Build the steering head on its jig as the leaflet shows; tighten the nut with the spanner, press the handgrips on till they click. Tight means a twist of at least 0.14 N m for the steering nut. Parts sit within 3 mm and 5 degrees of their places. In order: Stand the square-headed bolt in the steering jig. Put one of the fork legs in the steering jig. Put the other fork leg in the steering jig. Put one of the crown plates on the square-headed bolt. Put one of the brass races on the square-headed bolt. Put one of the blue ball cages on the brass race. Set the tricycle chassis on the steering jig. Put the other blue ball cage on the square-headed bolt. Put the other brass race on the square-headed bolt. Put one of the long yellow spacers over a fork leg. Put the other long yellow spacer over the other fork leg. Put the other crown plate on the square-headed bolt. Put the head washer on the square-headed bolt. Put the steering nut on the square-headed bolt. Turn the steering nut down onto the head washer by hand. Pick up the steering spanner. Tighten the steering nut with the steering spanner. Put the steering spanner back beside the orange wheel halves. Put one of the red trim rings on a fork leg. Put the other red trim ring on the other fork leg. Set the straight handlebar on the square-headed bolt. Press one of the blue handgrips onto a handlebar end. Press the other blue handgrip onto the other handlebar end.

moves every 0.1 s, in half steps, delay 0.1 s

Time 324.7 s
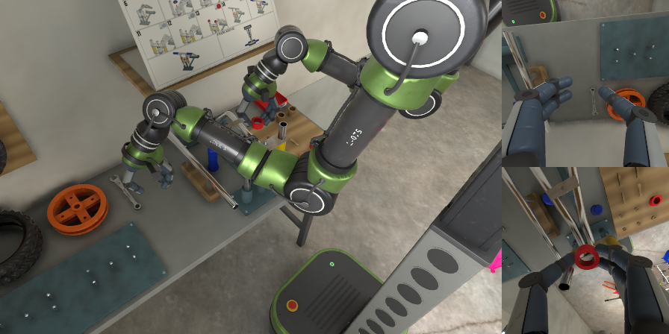C550 R509669432499600500593501537028t500478645i512522646m488524646e609640430 L444682384500600500413500451038t500528645i512473647m488473647e537641358

R472468398498484500500
R482494427498488500500
R491514455498492500500
R499518480
R500512494500498500500
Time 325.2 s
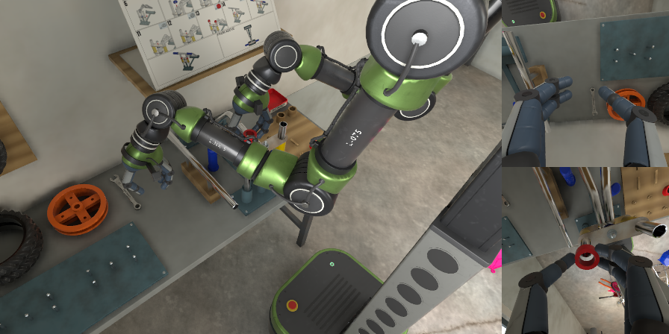C550 R504666415500600500589500545028t500478645i512522646m488524646e602638426 L444683384500600500413500451038t500528645i512473647m488473647e537641358

hold
R502500500
hold
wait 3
R506498500
hold
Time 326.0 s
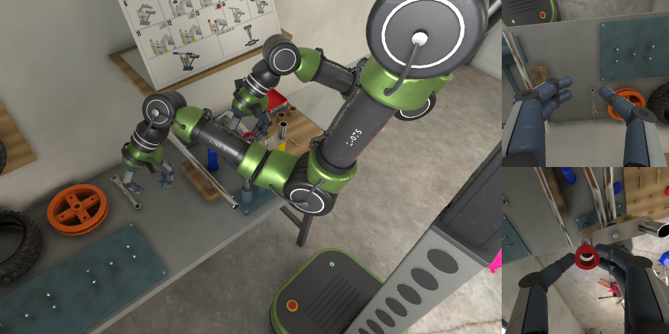C550 R504667415500600500589500546028t500478645i512522646m488524646e602638426 L444683384500600500413500451038t500528645i512473647m488473647e537641358

hold
hold
R504506500
R504514500
R504518500
R504518500
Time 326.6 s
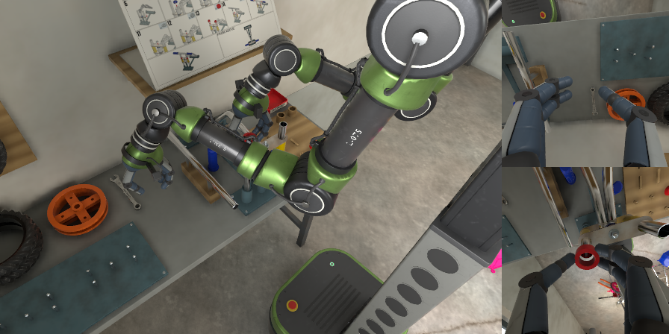C550 R504668415500600500589500546028t500478645i512522646m488524646e603638426 L444683384500600500413500451038t500528645i512473647m488473647e537641358

R504512500
hold
hold
hold
hold
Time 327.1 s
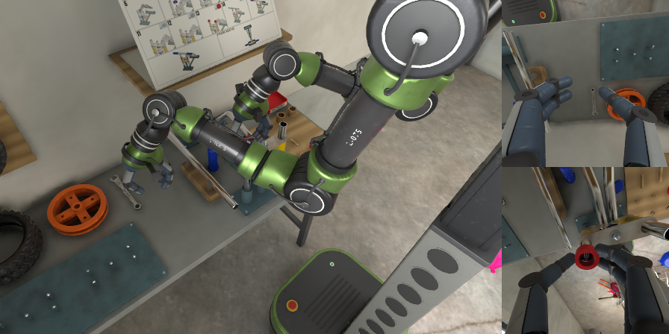C550 R504671415500600500589500546028t500478645i512522646m488524646e604638426 L444683384500600500413500451038t500528645i512473647m488473647e537641358

R504516500
R504532500
R504548500
R502552500
R504546500
R504534500t500505499i500495499m500494499
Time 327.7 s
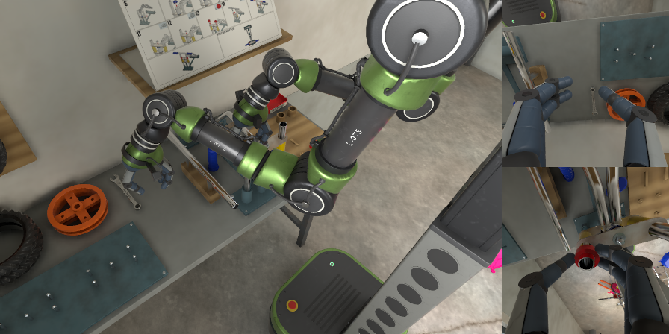C550 R504677415500600500589500546028t500478645i512522646m488524646e605639426 L444683384500600500413500451038t500528645i512473647m488473647e537641358

R504520498t500502500i500498500m500498500
R504510498t500499500i500501500m500501500
Rt500498500i500502500m500502500
Rt500497500i500503500m500503500
R502500500m500503500
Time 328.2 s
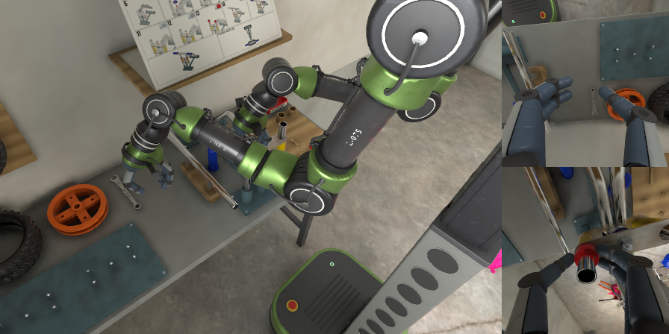C550 R504682415500600500589500546031t500476645i512524647m488525647e606639426 L444683384500600500413500451038t500528645i512473647m488473647e537641358

Rm500501500
Rt500499500i500502500
Rt500499500
Rt500499500
Rt500499500
Rt500499500
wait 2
R504474500
R506448502t500496500i500504500m500504500
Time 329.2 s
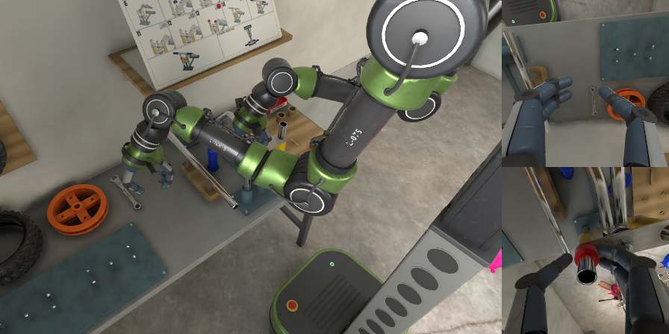C550 R504682415500600500589500546038t500472646i512527647m488527647e606639426 L444682384500600500413500451038t500528645i512473647m488473647e537641358

R510418509500502500500t500495500i500505500m500505500
R521406521500504500500
R545418549500508498500
R570444576500512496500
R587474595500516496500
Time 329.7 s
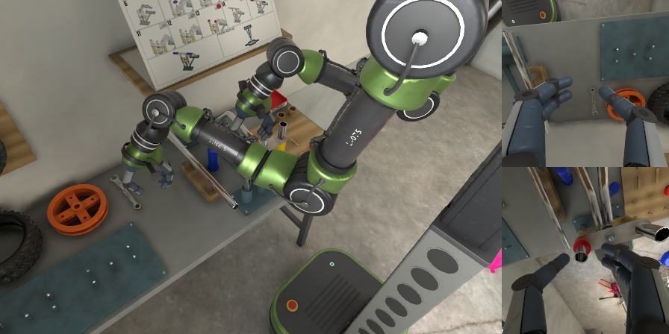C550 R507668418499600500590501544047t500468646i512532647m488531647e606639427 L444683384500600500413500451038t500528645i512473647m488473647e537641358

R594498604500518496500
R596520602500518496500
R595540598500516496500
R591558589502514496500
R585572585502514496500
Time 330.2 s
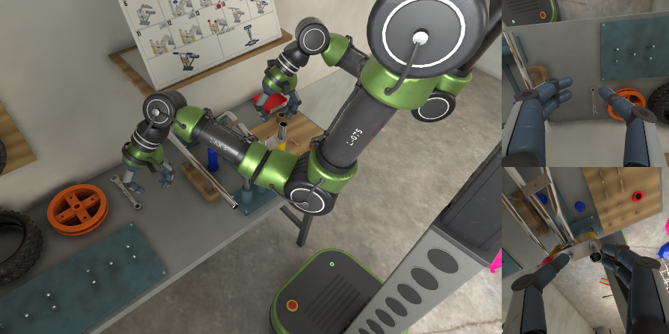C550 R525668438502600499594499533047t500467646i512532647m488532647e620642429 L444682385500600500413500451038t500528645i512473647m488473647e537641358

R582584577502512498500
R580594573502512500500
R576600566502510500500
R574604564502510500500
R573606560502510502500
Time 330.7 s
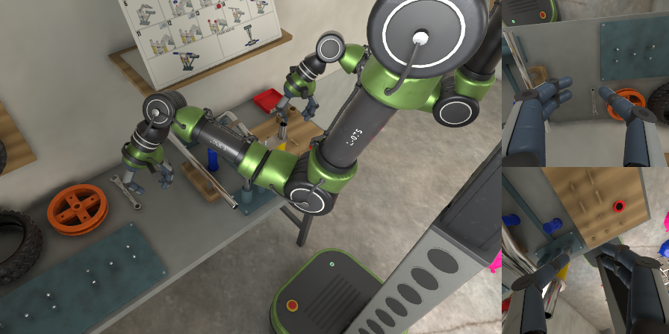C550 R541685454503600500597497525047t500467646i512532647m488532647e635643426 L444682384500600500413500451038t500528645i512473647m488473647e537641358

R573608558502510502500
R571610558502510502500
R571610556502510502500
R571604556502510504500
R569596552502510504500
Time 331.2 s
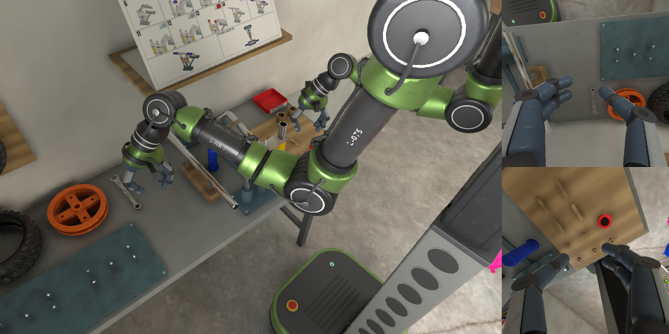C550 R555707466502600500598498518047t500467646i512532647m488532647e642642420 L444682385500600500413500451038t500528645i512473647m488473647e537641358

R556576541502510502500
R542554530
R525532517
hold
hold
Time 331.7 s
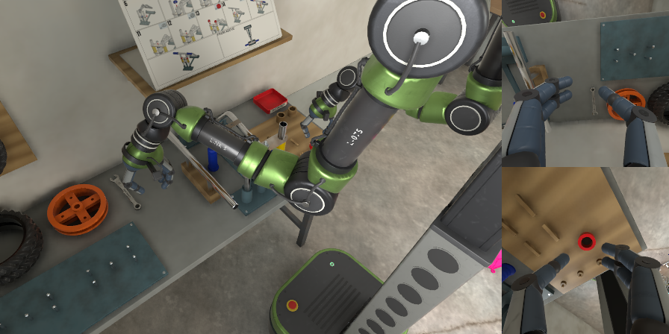C550 R566722475500600500599500513047t500467646i512532647m488532647e641642418 L444682385500600500413500451038t500528645i512473647m488473647e537641358

R504500500500500502500
hold
hold
R502498498500500500500
hold
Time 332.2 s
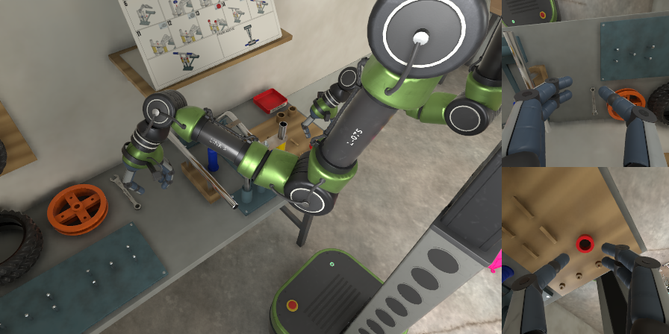C550 R566723475500600500599500513047t500467646i512532647m488532647e641642418 L444682385500600500413500451038t500528645i512473647m488473647e537641358

R500502500t500501500i500499500m500499500
R498514500
R496530502
R496538502
R496542502
R500538500
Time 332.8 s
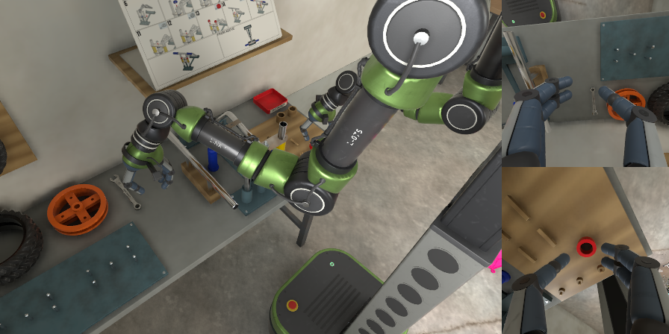C550 R565727475500600500599500513046t500468646i512531647m488531647e640642419 L444682385500600500413500451038t500528645i512473647m488473647e537641358

R500536500t500504500i500495500m500496500
R502530498t500505500i500494500m500495500
R502528498t500505500i500494500m500495500
Rt500505500i500494500m500495500
Rt500505500i500494500m500495500
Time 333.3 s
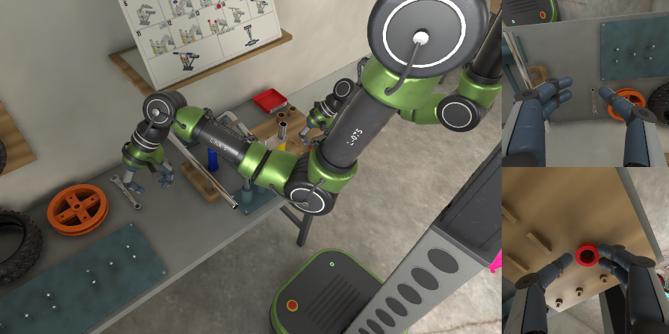C550 R565734475500600500599500513036t500473646i512525647m488526647e638642421 L444682385500600500413500451038t500528645i512473647m488473647e537641358

Rt500505500i500494500m500495500
Rt500501500i500499500m500495500
Rt500503499i500497499m500498499
Rt500506498i500495498m500496499
Rt500510497i500492498m500494498
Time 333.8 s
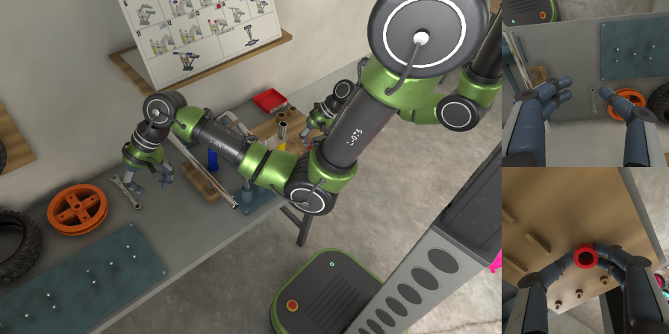C550 R565735475500600500599500513030t500475646i512522647m488523647e638642422 L444682385500600500413500451038t500528645i512473647m488473647e537641358

Ri500493498
R502488500i500492498m500493498
R502474500
R502466500
R502466498
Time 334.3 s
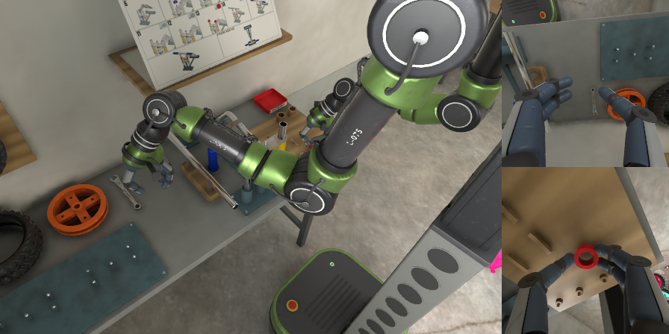C550 R565733476500600500599500513028t500477645i512522647m488523647e638642421 L444682385500600500413500451038t500528645i512473647m488473647e537641358

R502476498
hold
hold
hold
hold
hold
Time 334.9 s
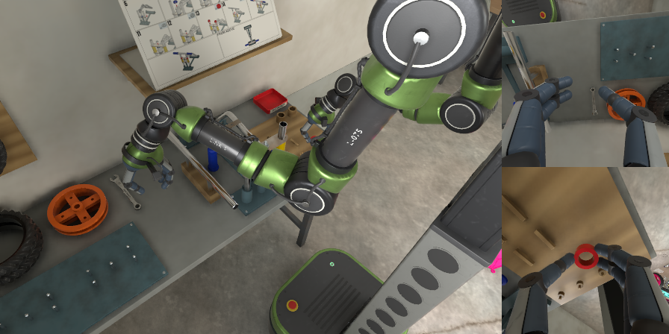C550 R565729475500600500599500513028t500477645i512522647m488523647e639642420 L444682385500600500413500451038t500528645i512473647m488473647e537641358

hold
R500500498
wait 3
R491480487500498500500
R480458473500496500500
R466428456500494500500
R457404445498492502500
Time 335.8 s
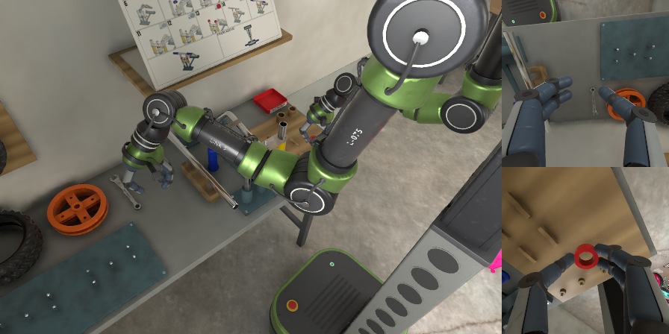C550 R564727474500600500599500514028t500477645i512522647m488523647e640642420 L444682385500600500413500451038t500528645i512473647m488473647e537641358

R451386439498490502500
R449378441498490502500
R451376441500490500500
R451374443500490500500
R451374443500492500500
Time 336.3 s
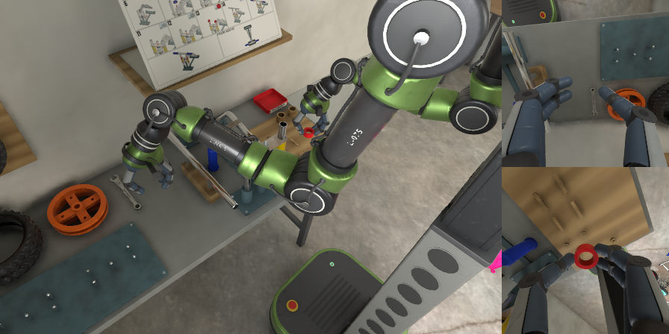C550 R554705463499600500598501520028t500477645i512522647m488523647e644642420 L444682384500600500413500451038t500528645i512473647m488473647e537641358

R451374443500492502500
R449376441500492500500
R445378439500492500500
R440386434500492500500
R436396426500490500500
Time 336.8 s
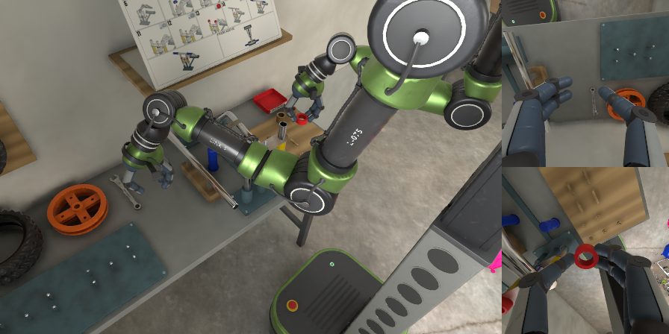C550 R543680451499600501597501526028t500477645i512522647m488523647e639643424 L444682385500600500413500451038t500528645i512473647m488473647e537641358

R430420420498490498500
R432448420498490498500
R449484439
R470510462
R489516481
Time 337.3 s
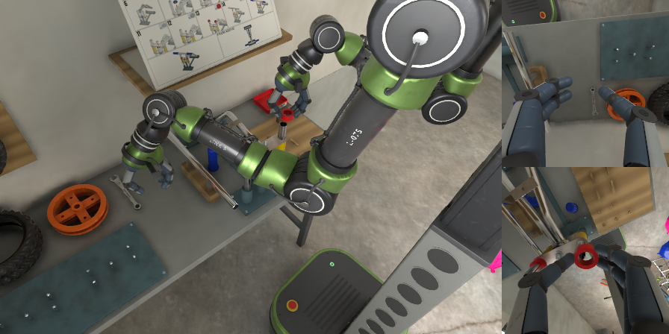C550 R529665436500600501595500532028t500477645i512522647m488523647e625642428 L444683385500600500413500451038t500528645i512473647m488473647e537641358

R498512494
R502504498
hold
hold
R504502500
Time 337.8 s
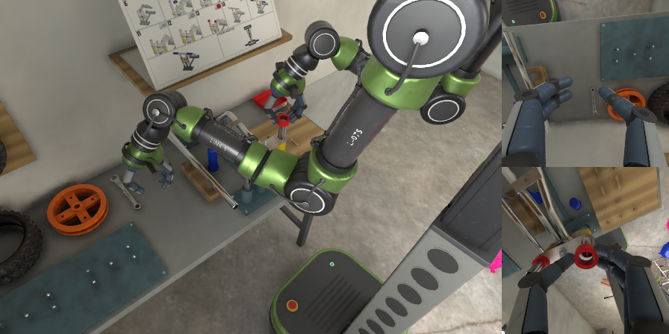C550 R528667434500600500595500532028t500477645i512522647m488523647e624642428 L444682384500600500413500451038t500528645i512473647m488473647e537641358

R504506500
hold
hold
R504504500
R504508500
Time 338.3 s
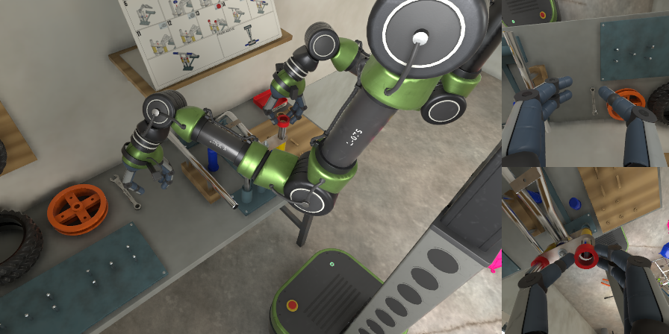C550 R528668434500600500595500532028t500477645i512522647m488523647e625642428 L444682384500600500413500451038t500528645i512473647m488473647e537641358

R504512498
R504514498
hold
hold
hold
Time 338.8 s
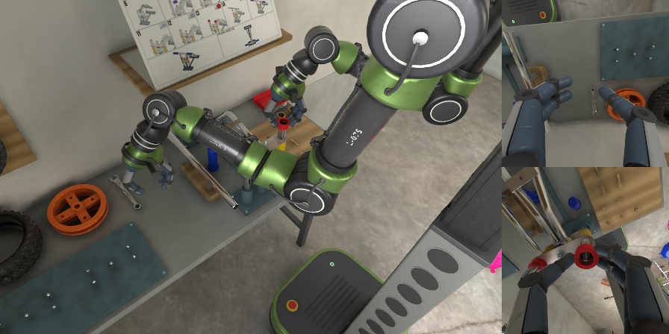C550 R528671434500600500595500532028t500477645i512522647m488523647e626643428 L444682384500600500413500451038t500528645i512473647m488473647e537641358

R502500500
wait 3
R504514500
R504532500
R504548500
R502554500
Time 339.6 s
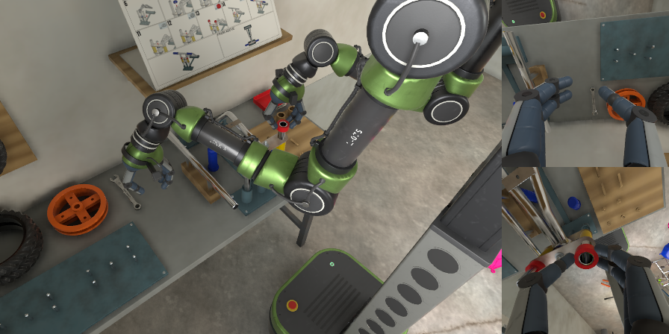C550 R528674434500600500595500532028t500477645i512522647m488523647e626643428 L444682384500600500413500451038t500528645i512473647m488473647e537641358

R502546498
R502534498t500506498i500495498m500495498
R502520498t500502500i500498500m500498500
Rt500499500i500501500m500501500
Rt500498500i500502500m500502500
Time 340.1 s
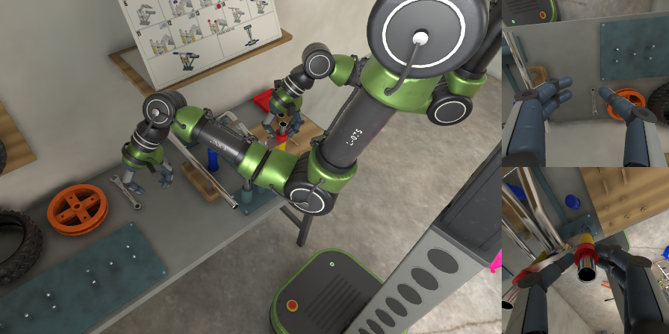C550 R528682434500600500595500532030t500476645i512522647m488523647e628643428 L444682384500600500413500451038t500528645i512473647m488473647e537641358

Rt500497500i500503500m500503500
Rt500497500i500503500m500503500
Rt500498500i500503500
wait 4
R504478500 L513508519502498502500
R504456500t500497500i500503500m500503500 L524520541502496502500
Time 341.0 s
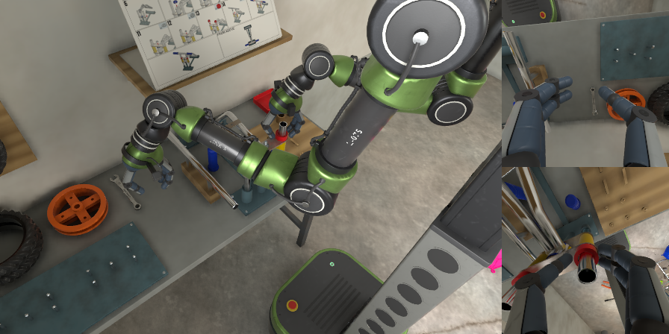C550 R528682434500600500595500532037t500472645i512527647m488527647e629643428 L444682384500600500413500451038t500528645i512473647m488473647e537641358

R504426504 L540536572504492504500
R507412514500504500500 L551548595506490504500
R517428547498514500500 L558554608506488504500
R531456582498524500500 L562558614508488504500
R544484607498530500500 L563558616508486504500
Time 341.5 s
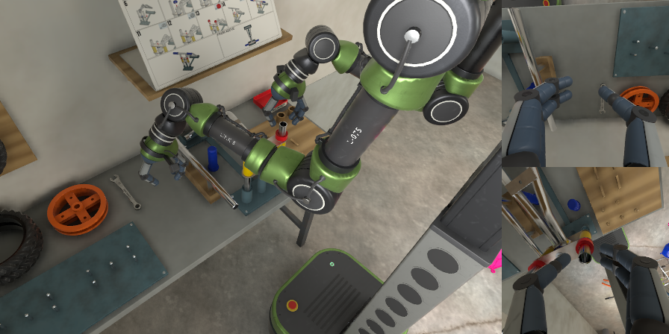C550 R529669437500600500595500530043t500469646i512529647m488530647e626643428 L451690398498600502415499447038t500528645i512473647m488473647e539641359

R551496617500532500500 L564558614508486504500
R555504619502534500500 L562556612508488504500
R557506619502534500500 L556552601506488504500
R554506613502532500500 L547542583506492502500
R550506605502530498500 L535530560504494502500
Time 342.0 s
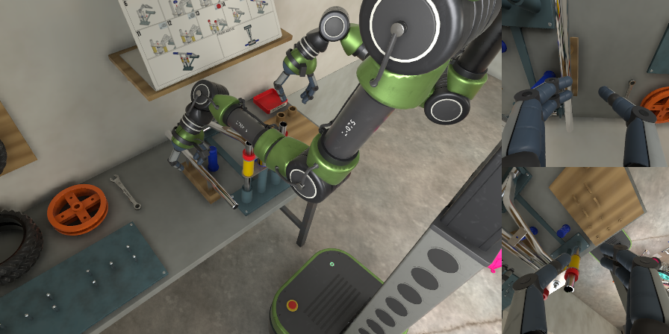C550 R538668460499600499600501508043t500469646i512530647m488530647e630643428 L463702422494600506421499439038t500528645i512473647m488473647e539640365

R539504582502526498500 L522518535
R529504560502520498500 L509508517502498500500
R516500535502512500500 L504502504
hold
hold
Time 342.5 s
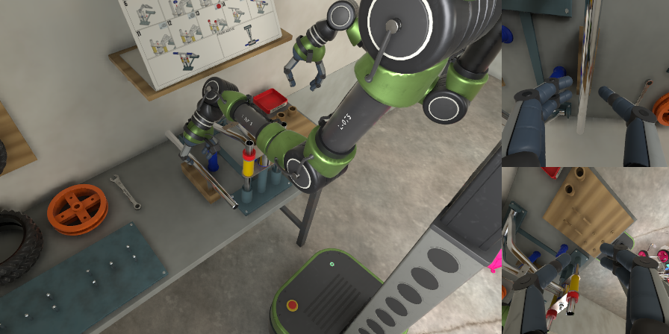C550 R546669476500600499600500491043t500469646i512530647m488530647e630643429 L467706430493599508422499437038t500528645i512473647m488473647e538640369

hold
hold
L500516498t500498500i500502500m500502500
R502500498 L498534498t500495499i500505499m500505499
L498546500t500498500i500502500m500502500
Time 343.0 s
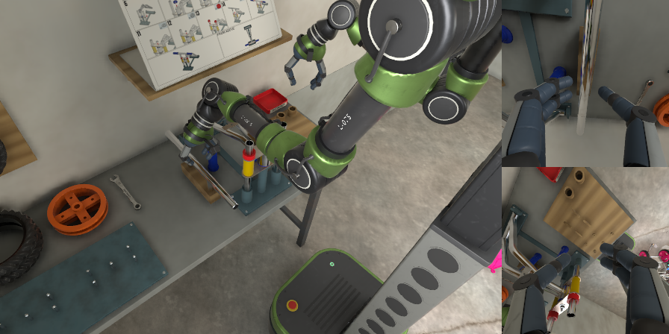C550 R546669477500600500600500490043t500469646i512530647m488530647e630643429 L467707430493599508422500437037t500527645i512474647m488474647e538640369

L498546500t500497500i500504500m500504500
L498540500t500497500i500504500m500505500
L500532500t500496500i500505500
L500522500502500500500t500496500i500505500m500505500
Lt500496500i500505500m500505500
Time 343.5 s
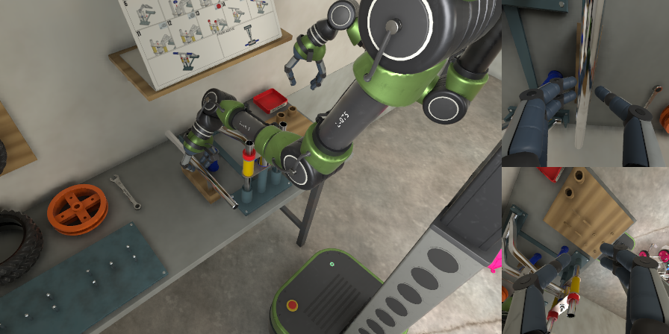C550 R546669477500600500600500491043t500469646i512530647m488530647e630643429 L467716430493599508422500437025t500522645i512480646m488480646e537639371

Lt500496500i500505500m500505500
Lt500496501i500505500m500499500
Lt500501500i500501500m500501500
Lt500492497i500507497m500508497
Lt500484492i500514494m500516494
L502496498t500478489i500518492m500519492
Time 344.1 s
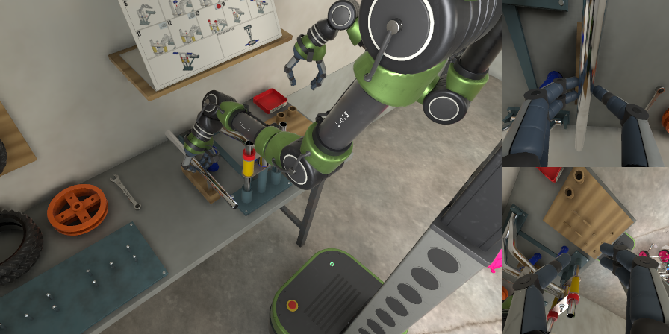C550 R546669477500600500600500491043t500469646i512530647m488530647e630643428 L467717430493599509422500437019t500519645i512483647m488483647e536639371

L502480500t500479490m500517493
L502460500t500480491m500518493
L502440500
L502428498
L500430498
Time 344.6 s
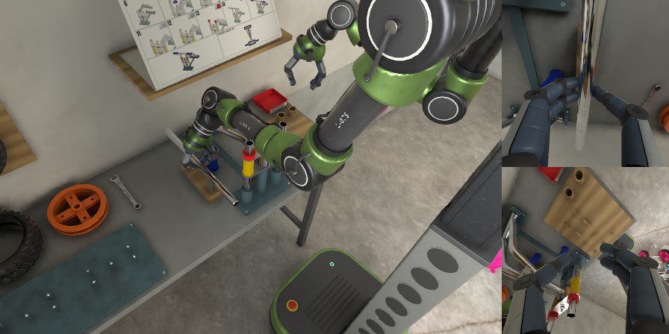C550 R546669477500600500600500491043t500469646i512530647m488530647e630643428 L467713430493599508422500437016t500517644i512484646m488484646e537639370

L500442498
L502462498
hold
hold
hold
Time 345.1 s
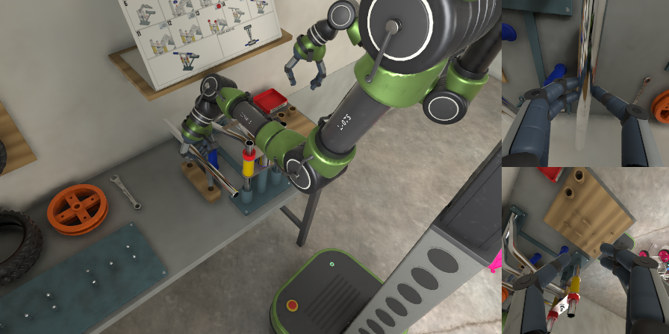C550 R546669477500600500600500491043t500469646i512530647m488530647e630643428 L467703430493599509422500437016t500517644i512484646m488484646e538640369

hold
L516482499500512500500
L530468498500526500500
L542452494500538500500
L549442489500544502500
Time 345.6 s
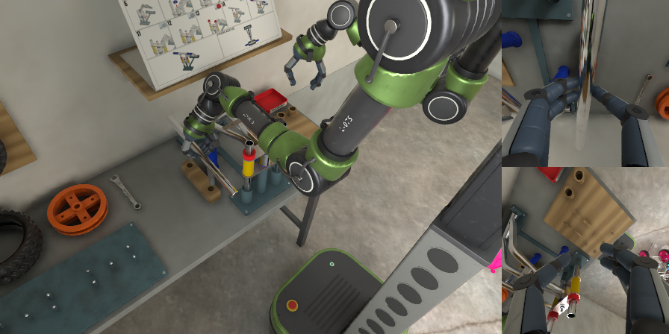C550 R546669477500600500600500491043t500469646i512530647m488530647e630643428 L469700430494599509418500443016t500517644i512484646m488484646e540640367

L553434485500548502500
L553430481500550502500
L549426477500550500500
L548424475498550500500
L548422473498550500500
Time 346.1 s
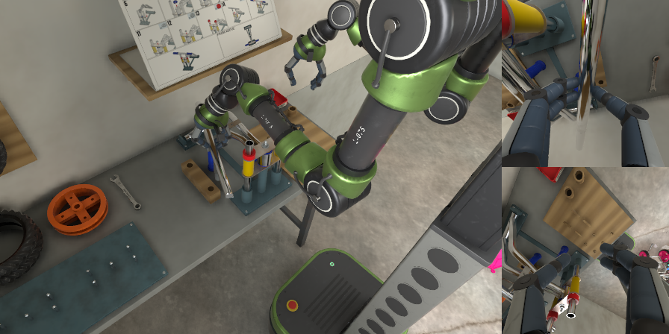C550 R546669477500600500600500491043t500469646i512530647m488530647e630643429 L479687427496599510403499474016t500517644i512484646m488484646e548642357

L548420473498552500500
L548418473500552500500
L548418473500552500500
L550420473500550500500
L549422477498550500500
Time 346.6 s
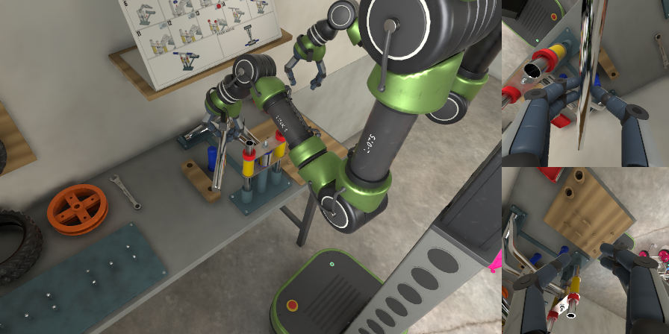C550 R546669477500600500600500491043t500469646i512530647m488530647e630643429 L489671422500599510401499510016t500517644i512484646m488484646e554643349

L551426481498550498500
L553428487498550498500
L557432491500550498500
L558436497500550498500
L562442506500550498500
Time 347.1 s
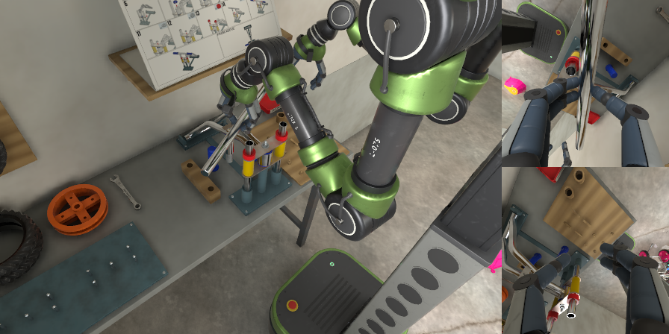C550 R546669477500600500600500491043t500469646i512530647m488530647e630643429 L499657419504600508410500544016t500517644i512484646m488484646e557643345

L565450512500550498500
L569456522502550500500
L571466528502550500500
L559482527502540500500
L543498520500528498500
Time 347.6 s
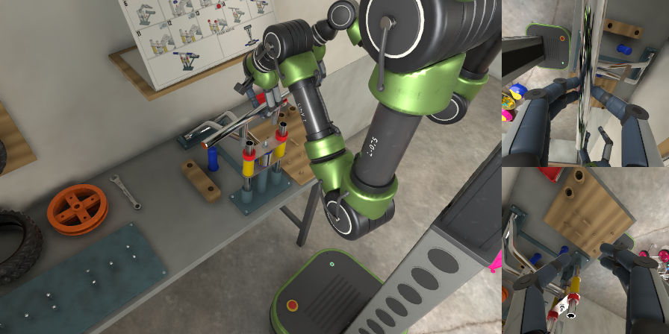C550 R546669477500600500600500491043t500469646i512530647m488530647e630643429 L512648422506600507431500572016t500517644i512484646m488484646e556643345

L523504511
hold
hold
L502498498
L502498498502500500500
hold
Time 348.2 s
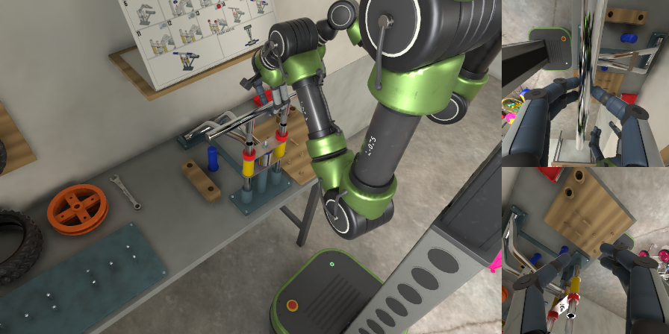C550 R546669477500600500600500491043t500469646i512530647m488530647e630643429 L516649425508600506438500578016t500517644i512484646m488484646e556643345

hold
hold
hold
L500500496502500498500
hold
hold
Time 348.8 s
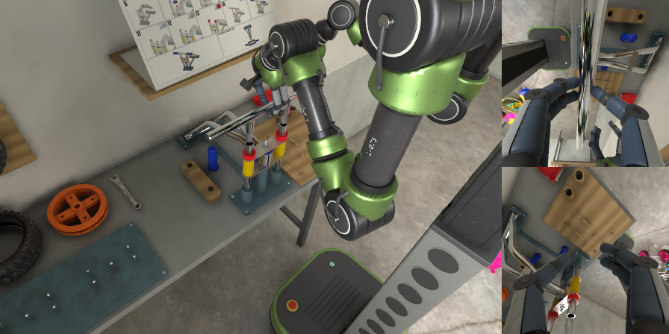C550 R546669477500600500600500491043t500469646i512530647m488530647e630643429 L516649424508599507438500578016t500517644i512484646m488484646e556643344

L502502498
L502508498t500481492i500518492
L502512498
L502512498
L502508498
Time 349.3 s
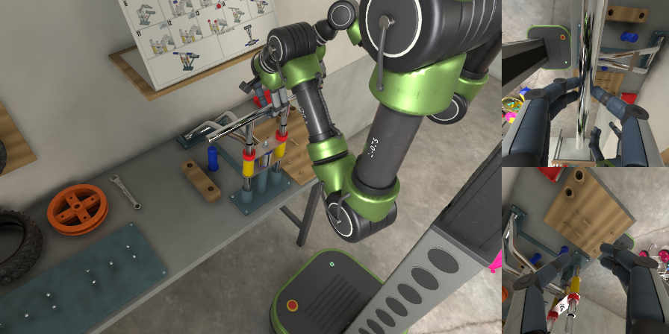C550 R546669477500600500600500491043t500469646i512530647m488530647e630643429 L516651424509599507438500578016t500517644i512484646m488484646e557642343

hold
hold
hold
hold
hold
hold
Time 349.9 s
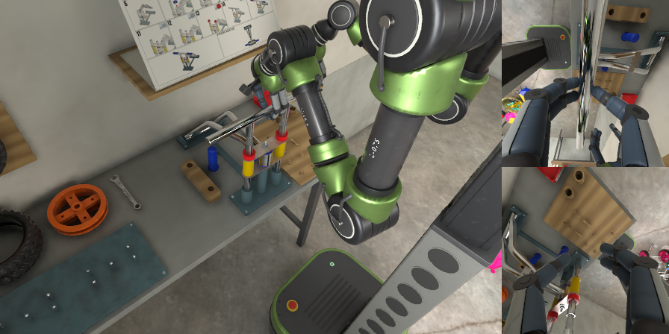C550 R546669477500600500600500491043t500469646i512530647m488530647e630643429 L516652424509599507438500578016t500517644i512484646m488484646e558642342

hold
L502498496
hold
hold
hold
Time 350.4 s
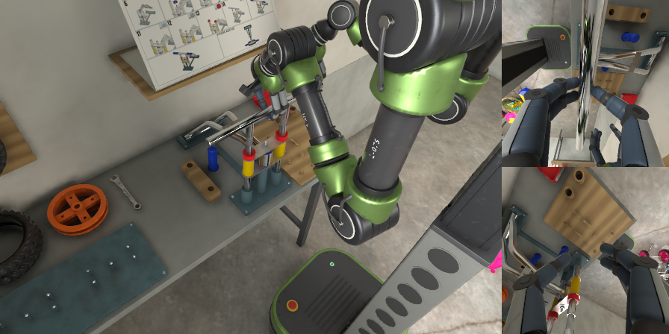C550 R546669477500600500600500491043t500469646i512530647m488530647e630643429 L516652424509599508438500578016t500517644i512484646m488484646e558642342

L502508498
L502520498
L502530498
L502532498
L502528498
L502520498
